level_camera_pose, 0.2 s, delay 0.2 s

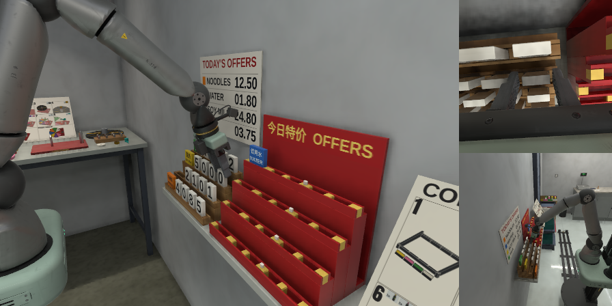R -22 270 742, 29 94 18, 53 0 -85, 44. Base. Camera 408, 0 28 96, 100 0 0
R494568436529594518553500415044 B500500500

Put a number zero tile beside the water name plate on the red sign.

R495570435
